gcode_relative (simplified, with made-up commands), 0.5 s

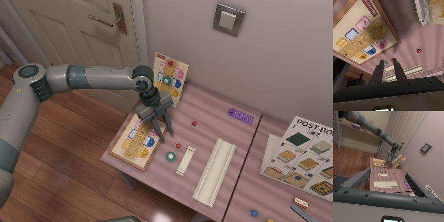R 459 -292 1117, 25 89 -38, 95 -16 26, 128. L 593 111 841, -14 -47 -87, 96 -29 0, 33. Base. Camera 309 -94 1735, 36 26 -89, 59 -81 0

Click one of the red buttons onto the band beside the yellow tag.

T1 G91 G1 X0.1 Y-0.3 Z-0.1
T2 G91 G1 X4.0 Y-43.4 Z-7.9 A1.4 B-0.1 C16.1 S32.8
